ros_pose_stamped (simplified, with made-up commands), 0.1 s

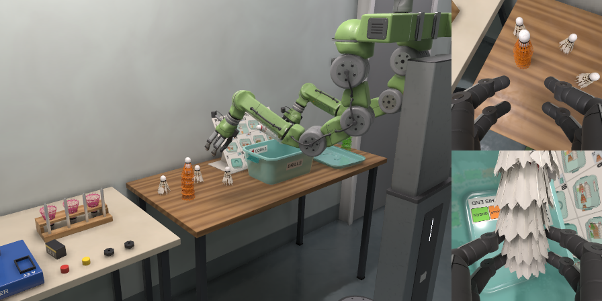R 653 -103 189, 30 39 -87, 94 -25 22, 44, tips 18 -30 146, 18 30 146, -18 32 146, -18 -32 146. L 562 395 252, 50 17 -85, 33 -94 0, 42, tips 19 29 146, 18 -29 147, -18 -29 146, -18 29 147. Base. Camera -712 1392 791, 73 -60 -32, -64 -77 -1
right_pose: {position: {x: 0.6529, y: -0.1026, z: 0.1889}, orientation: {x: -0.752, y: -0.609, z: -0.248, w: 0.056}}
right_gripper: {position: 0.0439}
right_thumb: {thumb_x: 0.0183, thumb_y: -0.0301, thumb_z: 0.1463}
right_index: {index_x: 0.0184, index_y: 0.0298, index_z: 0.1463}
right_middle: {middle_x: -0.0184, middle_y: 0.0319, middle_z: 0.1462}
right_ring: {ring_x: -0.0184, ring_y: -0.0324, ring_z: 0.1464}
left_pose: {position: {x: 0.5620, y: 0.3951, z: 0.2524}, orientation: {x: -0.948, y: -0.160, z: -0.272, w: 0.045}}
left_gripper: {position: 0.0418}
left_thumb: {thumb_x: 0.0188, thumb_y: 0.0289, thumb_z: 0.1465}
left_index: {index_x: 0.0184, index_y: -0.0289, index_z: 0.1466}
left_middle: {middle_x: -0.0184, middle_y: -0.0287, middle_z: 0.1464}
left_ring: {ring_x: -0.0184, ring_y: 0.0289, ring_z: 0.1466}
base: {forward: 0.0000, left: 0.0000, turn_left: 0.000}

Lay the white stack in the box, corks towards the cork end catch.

right_pose: {position: {x: 0.6598, y: -0.1010, z: 0.1500}, orientation: {x: -0.758, y: -0.602, z: -0.250, w: 0.020}}
right_gripper: {position: 0.0293}
right_thumb: {thumb_x: 0.0183, thumb_y: -0.0266, thumb_z: 0.1457}
right_index: {index_x: 0.0184, index_y: 0.0250, index_z: 0.1458}
right_middle: {middle_x: -0.0184, middle_y: 0.0246, middle_z: 0.1448}
right_ring: {ring_x: -0.0184, ring_y: -0.0249, ring_z: 0.1450}
left_pose: {position: {x: 0.5621, y: 0.3952, z: 0.2524}, orientation: {x: -0.948, y: -0.160, z: -0.272, w: 0.045}}
left_gripper: {position: 0.0420}
left_thumb: {thumb_x: 0.0188, thumb_y: 0.0288, thumb_z: 0.1465}
left_index: {index_x: 0.0184, index_y: -0.0286, index_z: 0.1465}
left_middle: {middle_x: -0.0184, middle_y: -0.0283, middle_z: 0.1459}
left_ring: {ring_x: -0.0184, ring_y: 0.0285, ring_z: 0.1460}
